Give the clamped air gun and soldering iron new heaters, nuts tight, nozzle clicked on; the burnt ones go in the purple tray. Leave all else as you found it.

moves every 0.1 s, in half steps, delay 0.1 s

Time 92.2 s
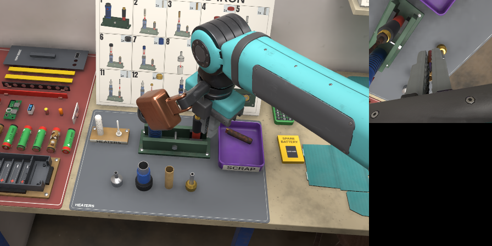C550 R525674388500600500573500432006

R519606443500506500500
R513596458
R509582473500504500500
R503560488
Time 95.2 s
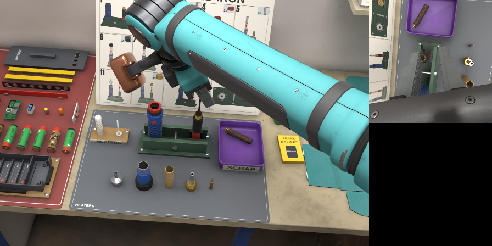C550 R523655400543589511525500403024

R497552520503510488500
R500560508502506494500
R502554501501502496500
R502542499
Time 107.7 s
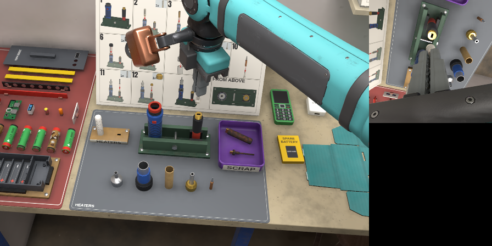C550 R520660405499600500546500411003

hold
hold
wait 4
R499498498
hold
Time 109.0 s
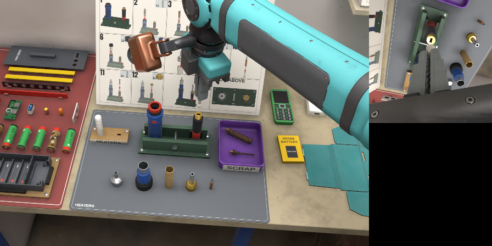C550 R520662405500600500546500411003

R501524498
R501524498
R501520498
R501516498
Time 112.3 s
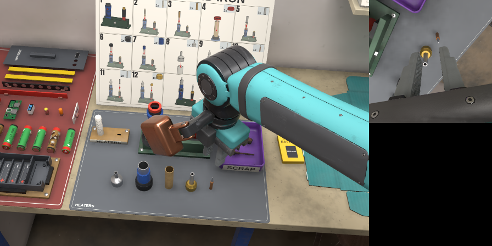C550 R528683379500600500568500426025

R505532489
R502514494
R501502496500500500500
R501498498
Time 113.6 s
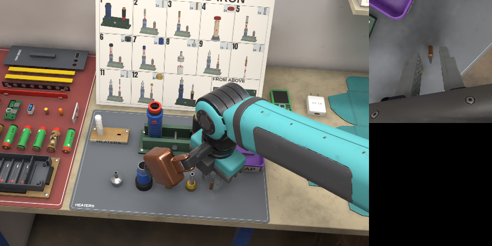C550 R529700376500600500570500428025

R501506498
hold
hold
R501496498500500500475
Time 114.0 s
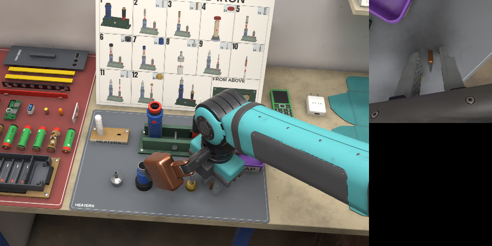C550 R529703376500600500570500428025

hold
hold
hold
R502492501
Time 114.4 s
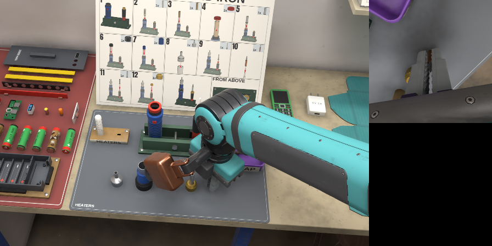C550 R529702376500600500570500428006

R502480501
R499454502500498500500
R499424504
R496402514500496500500
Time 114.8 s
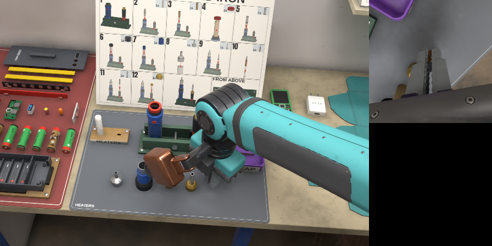C550 R528698376500600500570500429006

R493388525500494500500
R489386541500494500500
R484388552500494500500
R481396565500494500500
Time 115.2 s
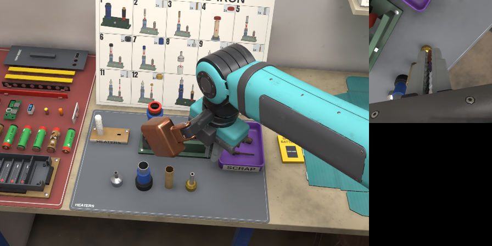C550 R527678382500600500572500431006

R478402575501492498500
R479412581501494498500
R478426585500494500500
R480446575500496500500
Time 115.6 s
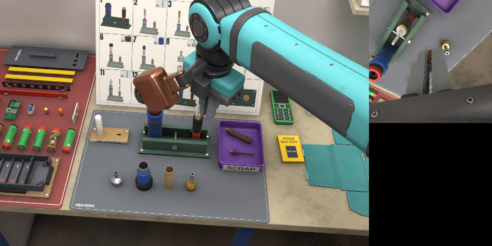C550 R523661395500600500575500434006

R485470558
R491488535
hold
hold
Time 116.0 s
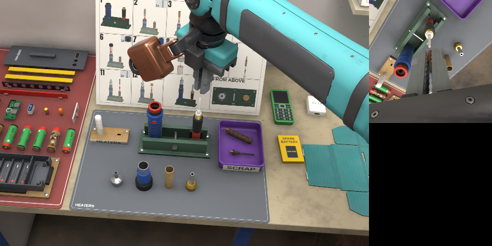C550 R520656405500600500576500435006

hold
R501506498
R499516496500498500500
R499520496
R501520496
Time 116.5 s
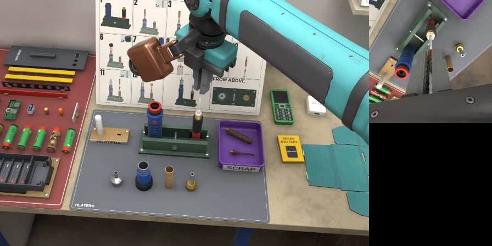C550 R520657405500600500576500435006

R502516499
R502512501
R501506498
R501502498
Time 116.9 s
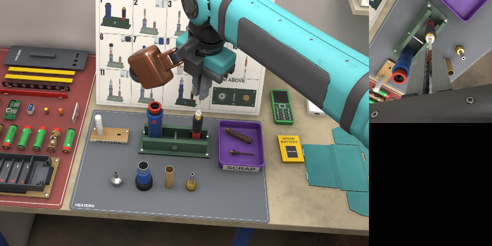C550 R520661405500600500577500436006

hold
hold
R501510498
R501522498
R501528498
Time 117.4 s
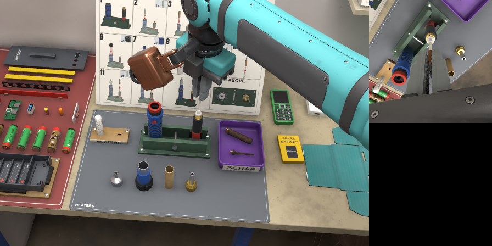C550 R520661405500600500577500436006

R501524498
hold
R501504498
hold
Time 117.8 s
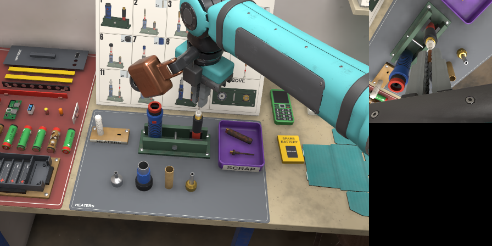C550 R520666405500600500577500436006

hold
R502500499500500500518
hold
hold
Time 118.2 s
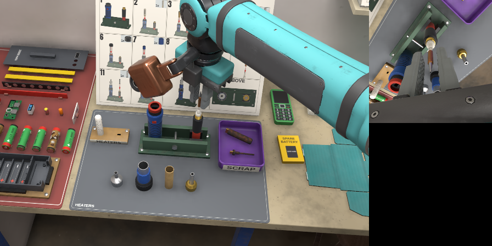C550 R520666405500600500577500436024

hold
R501488498
R501476498
R499452496502498501500
R500424492502494501500
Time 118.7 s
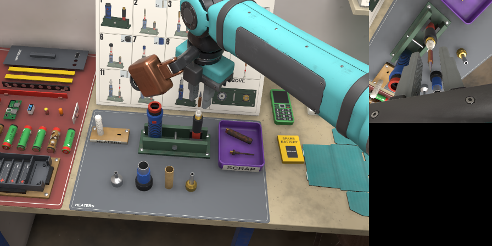C550 R520665405500600500577500436024

R499414481
R499430471500494500500
R497468458498494499500
R496510445500492500500
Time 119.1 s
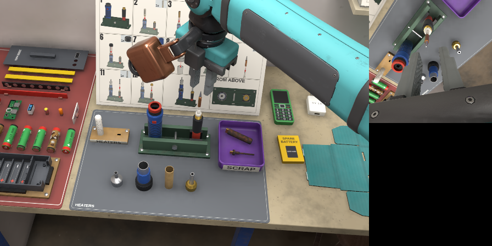C550 R520652402500600501579500438024

R495548433500490500508
R495578426500488500500
R494600428500488500500
R495610433500488500500
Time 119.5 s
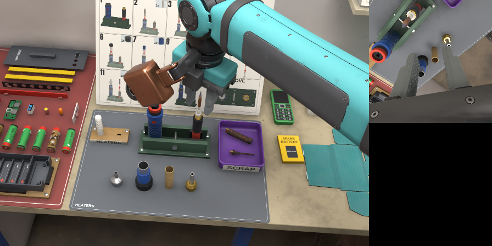C550 R519658391500600501582500443032

R497612439499488502500
R498608446499488502500
R497592456499490502500
R497568470
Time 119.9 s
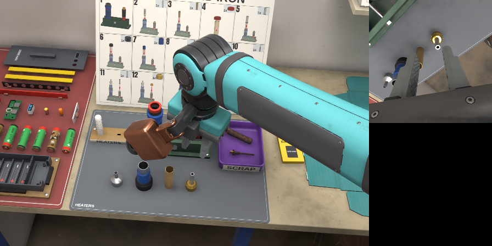C550 R518679380500600501586500450032

R500538484
R502516492
hold
hold
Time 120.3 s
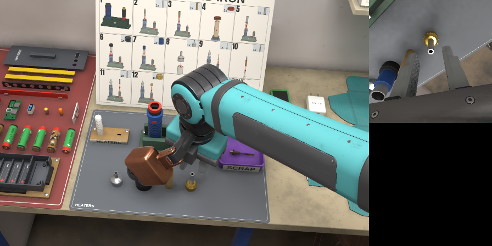C550 R517689376500600500588500452032

hold
R500506500498498499500
R500518500
R500534500
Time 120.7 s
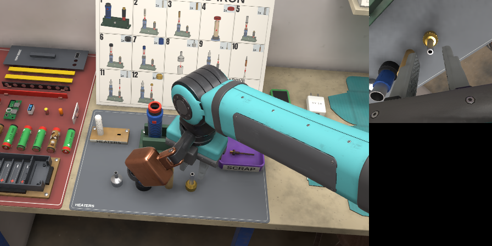C550 R517689376500600500588500452032

R501544498
R502542499
R502532499
R502516499
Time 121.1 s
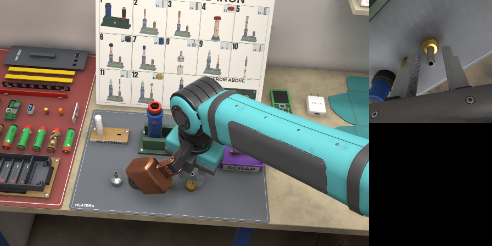C550 R517697377500600499588500453032

hold
hold
R500498500500500500468
hold
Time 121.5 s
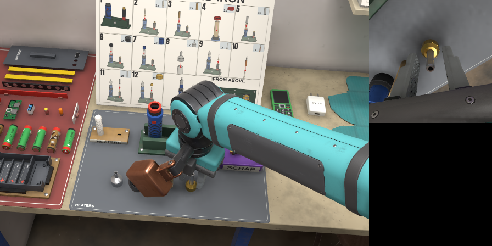C550 R517699376500600499588500453032

hold
hold
R501494498
R501484498
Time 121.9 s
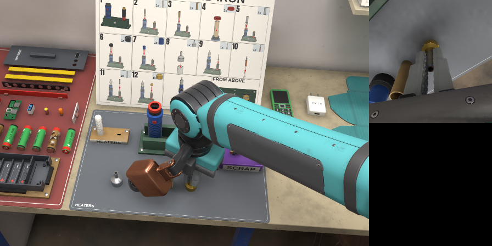C550 R517699377500600499588500453009

R502470499
R502450501502498501500
R503430503500492500500
R503408513500484500500
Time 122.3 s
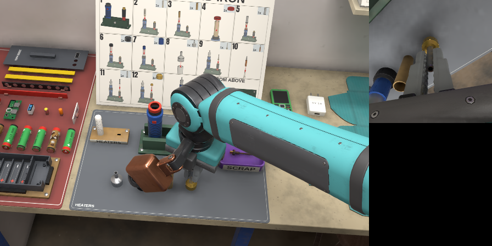C550 R517693377500600500588500453009

R504394526500478500500
R504388538500474500500
R506388549500472500500
R506392555501470498500
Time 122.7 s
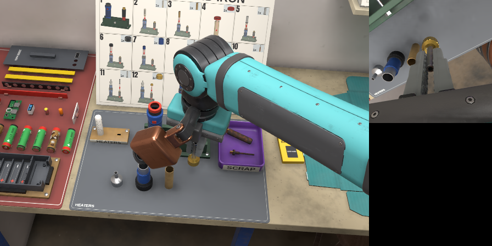C550 R518674382500600500594500466009

R507394560501468498500
R508396564501468498500
R507400566500470500500
R507410566500474500500
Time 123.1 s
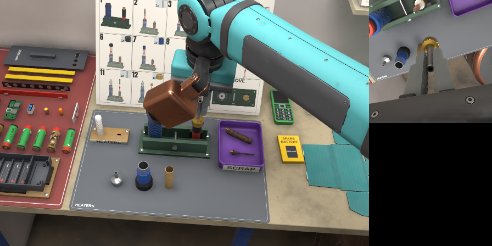C550 R519655393500600499599500486009

R506422564502478501500
R505444551502484501500
R503466534502490501500
R504486518501494498500
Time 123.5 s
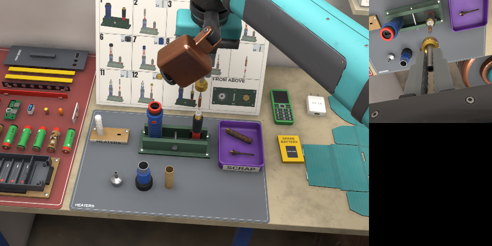C550 R520642404500600500600500499009

hold
hold
hold
R501508498
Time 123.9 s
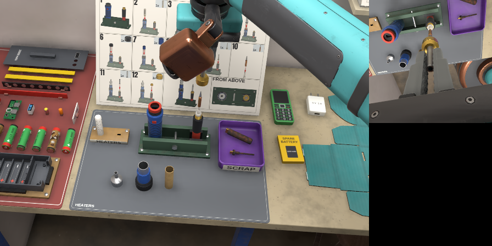C550 R520642405501600500600499501009

R501520498499502502500
R501530498
R501532496
R501530496
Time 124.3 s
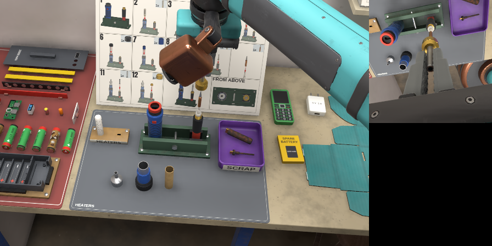C550 R520646405500600500600500500009

R501528498
R501524498
R501526498
R501534498
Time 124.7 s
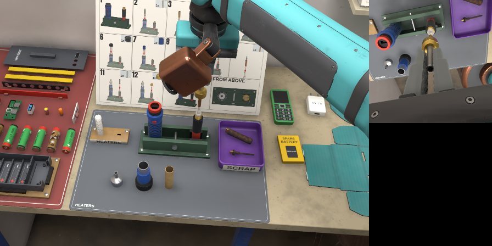C550 R520651405500600499600500500009

R502546499
R502556499
R501558498
R501550498
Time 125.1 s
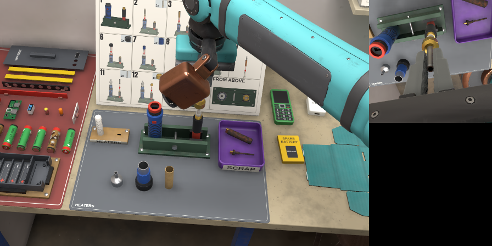C550 R520660405500600499600500500009

R501536496
R501524498
R501518498
hold
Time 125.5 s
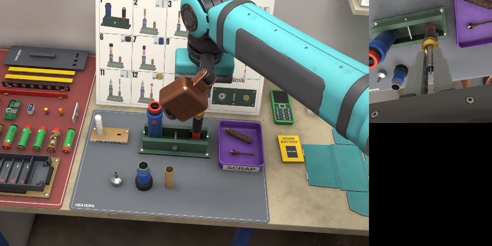C550 R520667405500600500600500500009

hold
hold
R501500498502500501523
hold
hold
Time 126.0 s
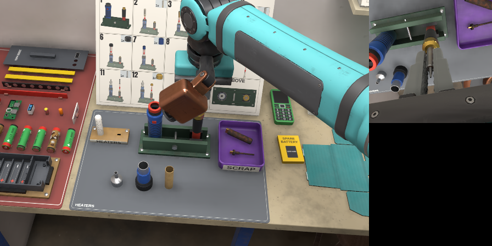C550 R520668405500600500600500500010

hold
R502500499500494500500
R502510499500486500500
R501522498500476500505
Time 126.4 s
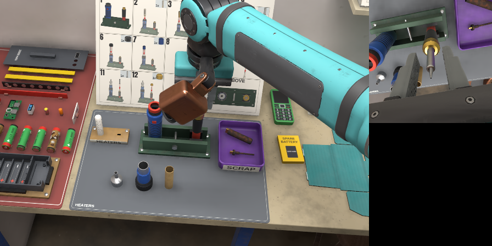C550 R520669405500600500600500501032

R501532498500466500500
R501534498500462500500
R501530498500466500500
R501520498500476500500
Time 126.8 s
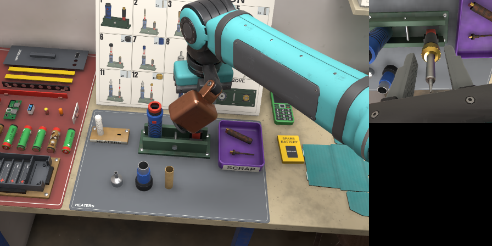C550 R520674405500600500598500519037

R501510498
hold
hold
hold
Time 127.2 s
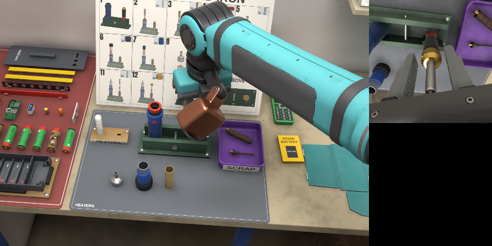C550 R520677405500600500595500530037

R501498498500500500478
hold
hold
hold
R501498498500514500500
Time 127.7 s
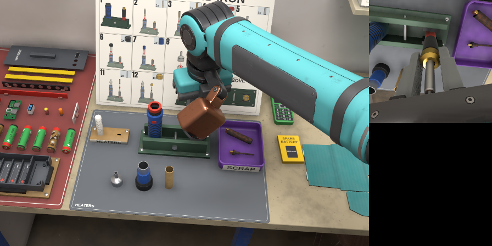C550 R520677405500600500595500530023

R501498498500536500500
R501498498500568500500
R501498498500598500500
R501498498500620500500
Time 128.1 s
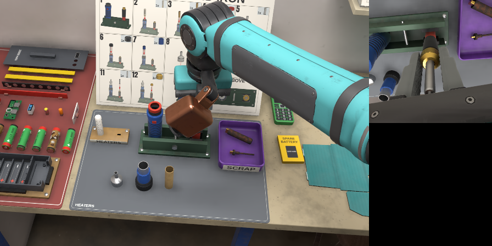C550 R520677405500600500600500502023

R501498498500628500500
R499498498500630500500
R499498498500630500500
R499498498500630500500
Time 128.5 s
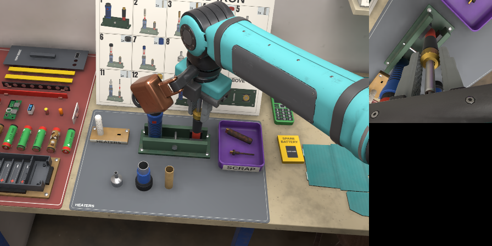C550 R520677405500600500571500429023

R501498498500630500500
R501498498500630500500
R501496498501630498500
R501496498501630498500
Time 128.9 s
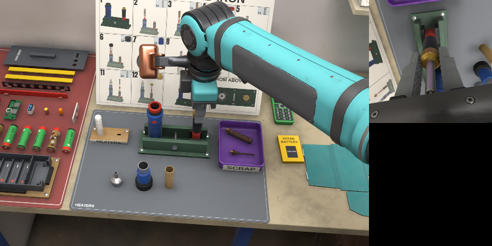C550 R520677405500600500496500400023

R501496498501630498500
R499496498500628500500
R501496498500628500500
R501496498501630498500
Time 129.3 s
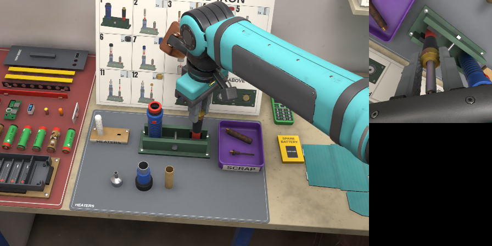C550 R520677405500600500424500435023

R501496498501630498500
R501496498501630498500
R501496498501630498500
R501496498501630498500
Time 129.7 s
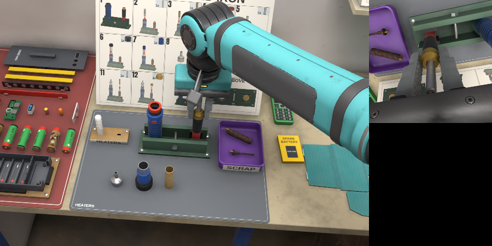C550 R520677405500600500401500511023

R501496498501630498500
R501496498500630500500
R501496498498630499500
R501496498498630499500
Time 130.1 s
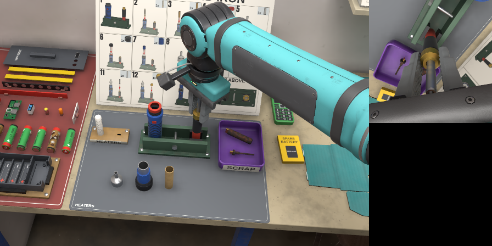C550 R520677405500600500441500581023

R501496498498630499500
R501496498498630499500
R501496498498628499500
R499496498498618499500
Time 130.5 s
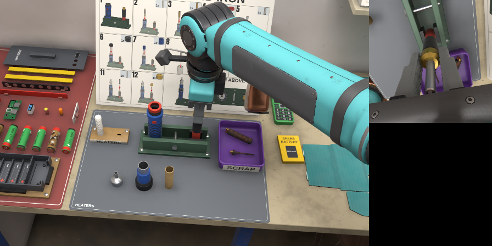C550 R520677405500600500519500598023

R499496498500598500500
R501496498500568500500
hold
R501496498500512500514
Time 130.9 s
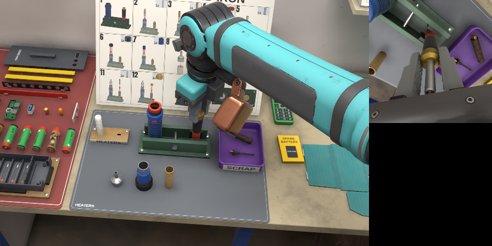C550 R520677405500600500569500572023

hold
hold
hold
R500498500499486502500
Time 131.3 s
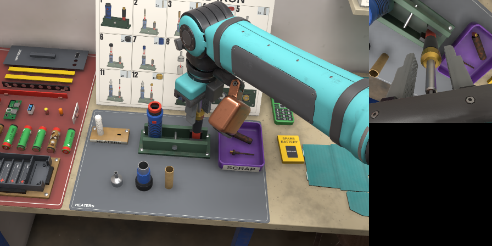C550 R520677405500600500571500571037

R500498500499464502500
R501498498500432500500
R501498498500402500500
R501498498500380500500
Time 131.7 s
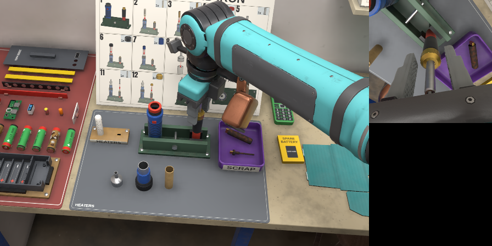C550 R520677405500600500549500587037

R501498498500372500500
R501498498500370500500
R501498498502370501500
R502498499502370501500
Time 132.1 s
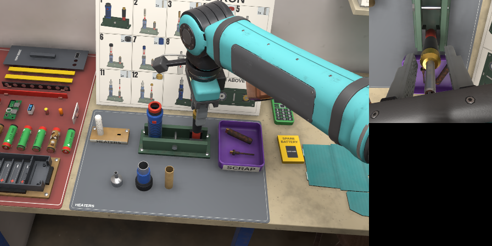C550 R520677405500600499471501596037

R502496499502370501500
R501496498500370500500
R501498498500370500500
R501498498500370500500
